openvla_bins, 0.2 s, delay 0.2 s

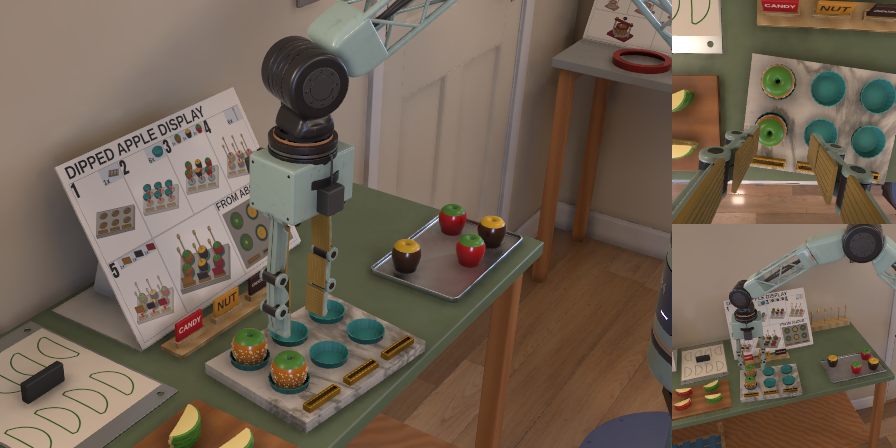R -52 116 1456, -4 88 47, 65 -33 68, 63. Base. Camera 918, 3 -88 -47

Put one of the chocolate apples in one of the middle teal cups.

145 116 159 128 128 128 97 128 128 128
